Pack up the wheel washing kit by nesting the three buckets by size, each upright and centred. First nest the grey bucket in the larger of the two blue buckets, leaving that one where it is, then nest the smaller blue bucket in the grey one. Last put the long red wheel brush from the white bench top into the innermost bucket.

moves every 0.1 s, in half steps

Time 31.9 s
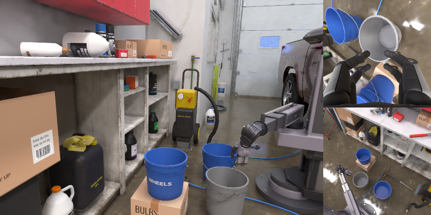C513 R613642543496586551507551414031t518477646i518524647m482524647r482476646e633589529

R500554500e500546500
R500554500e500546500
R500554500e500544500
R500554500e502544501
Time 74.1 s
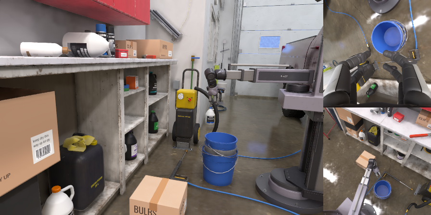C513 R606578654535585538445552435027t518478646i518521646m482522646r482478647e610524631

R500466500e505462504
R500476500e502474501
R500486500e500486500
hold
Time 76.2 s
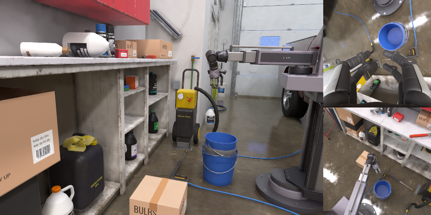C513 R606546654535585539445552435027t518478646i518521646m482522646r482478647e610495631

R500446500e498456499
R502444501e498456499
R500446500e498456499
R500446500e498456499
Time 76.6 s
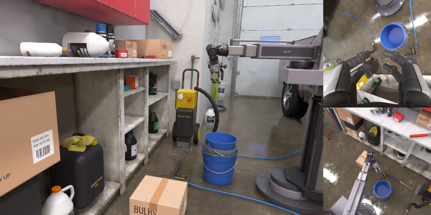C513 R606537654535585539445552435027t518478646i518521646m482522646r482478647e610485631

R499444502e498454499
R500444500e498456499
R500448500e500456500
R500448500e500456500
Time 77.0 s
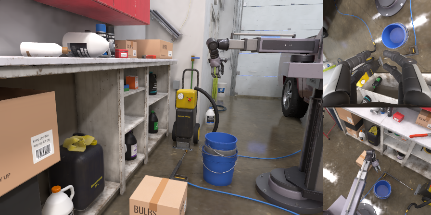C513 R606526654535585539445552435027t518478646i518521646m482522646r482478647e610475631

R500446500e500456500
R500444500e498454499
R500446500e498456499
R500446500e500456500
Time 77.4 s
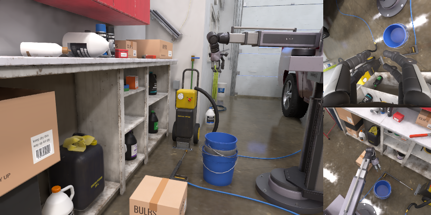C513 R606516654535585539445552435027t518478646i518521646m482522646r482478647e610465631

R500446500e500454500
R500446500e500454500
R500446500e500454500
R500444500e498454499
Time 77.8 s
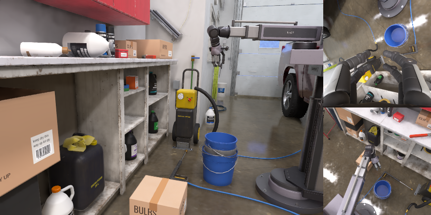C513 R606507654535585539445552435027t518478646i518521646m482522646r482478647e610455631

R500444500e498454499
R500448500e500456500
R500446500e500456500
R500448500e500456500
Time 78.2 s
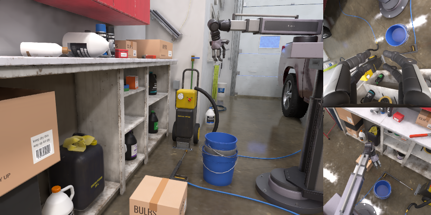C513 R606496654535585539445552435027t518478646i518521646m482522646r482478647e610445631

R500446500e498456499
R500446500e500454500
R500446500e500454500
R500450500e502456501
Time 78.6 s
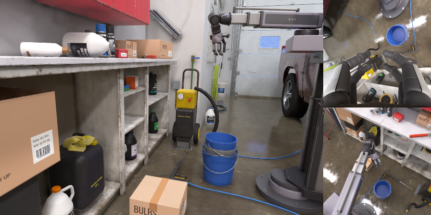C513 R606486654535585538445552435027t518478646i518521646m482522646r482478647e610435631

R500456500e503456503
R500464500e505460504
R500474500e503472503
R500484500e502484501
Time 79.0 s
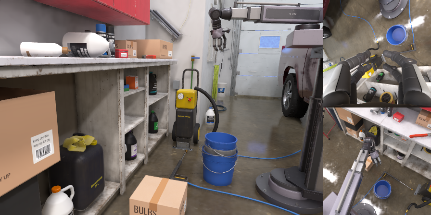C513 R606479654534586537444550434027t518478646i518521646m482522646r482478647e610427632

R500492500e500492500
hold
hold
R488502511t500497500i500504500m500503500r500497500
R474502522499500502500t500491500i500509500m500509500r500491500
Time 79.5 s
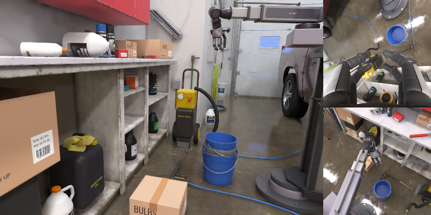C513 R606479654534586537444550434027t518478646i518522646m482522646r482478647e610426632

R455502538500502503500t500491500i500509500m500509500r500491500
R443502549499502504500i500507500
R431504560499502504500
R423506566498504506500
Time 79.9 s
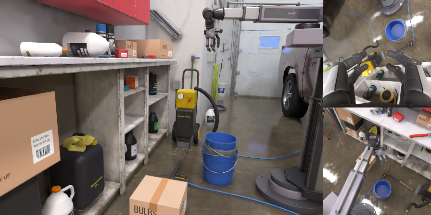C513 R594479665532588536442548434046t518469646i518531647m482531646r482469647e599425641

R417508571499504507500
R417506571498504509500
R418506570498504509500
R417506571498506512500
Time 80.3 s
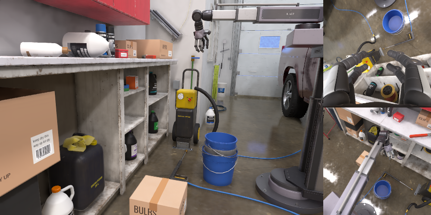C513 R576481680528590533437544436047t518469646i518532647m482531646r482469647e583426656

R418508570498506512500
R417508571498506512500
R419508568497508513500
R418508567497508513500
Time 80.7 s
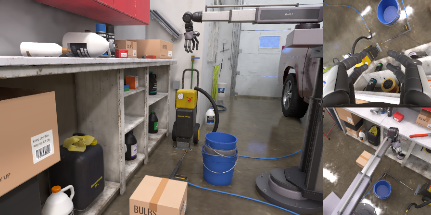C513 R561482693523592531432538438047t518469646i518532647m482531646r482469647e569426671

R415506570497508516500
R418506567497508516500
R418506567497510516500
R415508567497512519500
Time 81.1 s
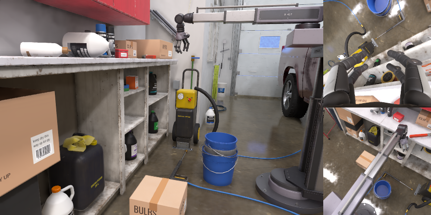C513 R540484709514595526423527443047t518469646i518532647m482531646r482469647e556425686

R415508564497512519500
R416504563497512519500
R413502563498514522500
R413502560498514522500
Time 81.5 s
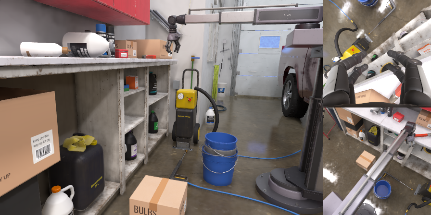C513 R522485723503597524415515450047t518469646i518532647m482531646r482469647e544426700

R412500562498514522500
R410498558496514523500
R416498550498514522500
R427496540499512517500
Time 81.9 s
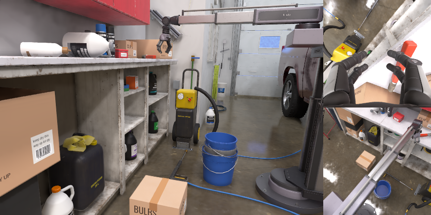C513 R503485735490597522409500459047t518469646i518532647m482531646r482469647e532425712

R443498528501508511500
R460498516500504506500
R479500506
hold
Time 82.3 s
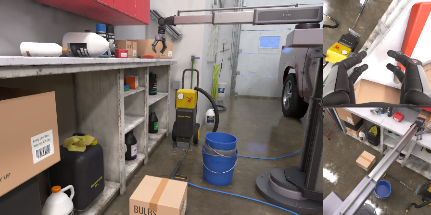C513 R493485739486597522407495463047t518469646i518532647m482531646r482469647e525425716

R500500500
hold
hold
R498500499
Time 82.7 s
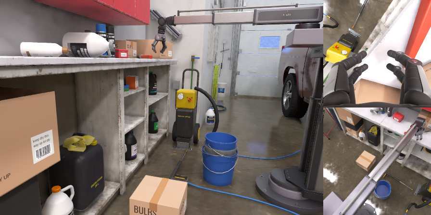C513 R493485739486596522407495463047t518469646i518532647m482531646r482469647e525425716

R485500490500500503500
R467500480499498504500
R445500475498496506500
R433500477495496509500
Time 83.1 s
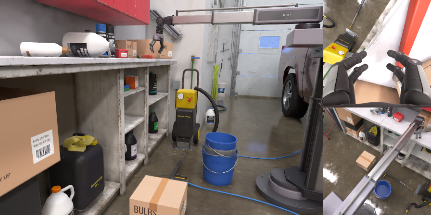C513 R489485736484596522408493462047t518469646i518532647m482531646r482469647e521425714

R423498485495496512500
R424498494497496510500
R435498500496496507500
R451500506
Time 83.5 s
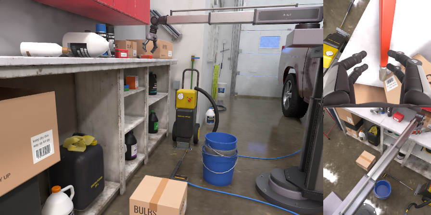C513 R471484734476596518410485459047t518469646i518532647m482531646r482469647e509425715

R475500505
R492500501500500503500
hold
hold
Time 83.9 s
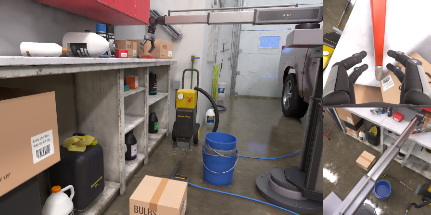C513 R468484734475595517410484459047t518469646i518532647m482531646r482469647e507426715

R503500481
R505500460
R508500447500500497500
R507500454
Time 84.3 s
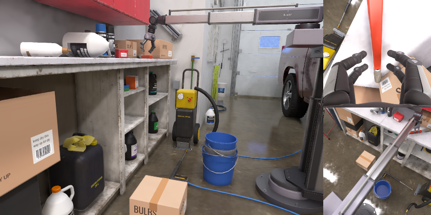C513 R469484727475595517410484459047t518469646i518532647m482531646r482469647e508426709

R503500471
hold
R500500497
R500500500
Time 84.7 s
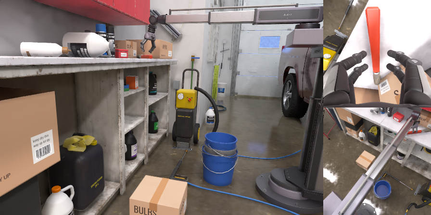C513 R469484723476595517410485459047t518469646i518532647m482531646r482469647e508426705

hold
R500510500e502510501
R500526500e502526501
R500542500e500540503
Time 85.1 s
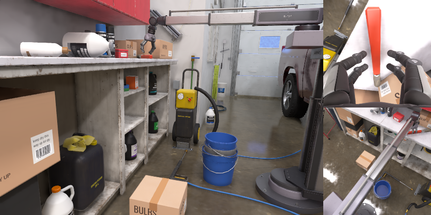C513 R469488723476596517410485459047t518469646i518532647m482531646r482469647e508428705

R500546500e502546501
R500540500e502540501
R500524500e500526500
R500508500
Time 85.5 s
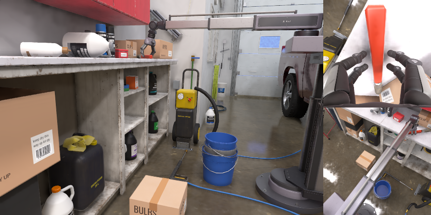C513 R469495723476595517410485459047t518469646i518532647m482531646r482469647e508436706

hold
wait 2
Rt500502500i500497500m500498500r500503500
Rt500505500i500495500m500496500r500505500
Rr500505500
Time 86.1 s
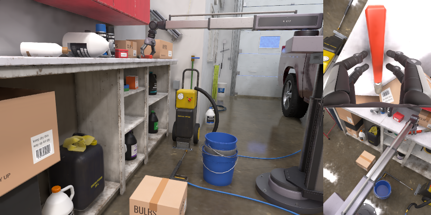C513 R469495723476595517410485459041t518472646i518529647m482529646r482472647e508436705

Rt500505500i500495500m500496500r500505500
Rt500505500i500495500m500496500r500505500
Rt500505500i500495500m500496500r500505500
Rt500505500i500495500m500496500r500505500
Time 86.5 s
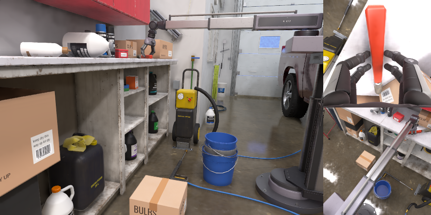C513 R469495723476595517410485459029t518478646i518523647m482524646r482477647e508436705

Rt500504500i500495500m500496500r500505500
Rt501500500i500495500m500496500r500505500
Rt500499500i500501500m500501500r500505500
Rt500506498i500492497m500493498r500508497
Rt500518493i500476490m500477491r500523490
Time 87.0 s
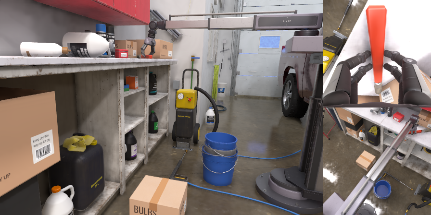C513 R469494723476595517410485459028t519478647i518522647m482524647r482481647e508436705

Rt500526488i500463481m500464482r500535480
Rt500527487i500461479m500461480r500538478
Rt500527487m500463481
hold
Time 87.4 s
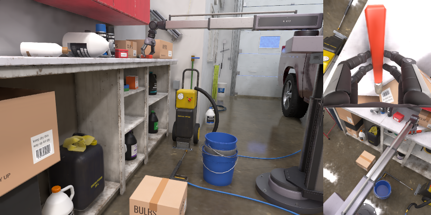C513 R469495723476596517410485459022t518481646i518519646m482521645r482482646e508436706

hold
R500496500
R500482500e502484501
R500468500e502468501
R500462500e502462501
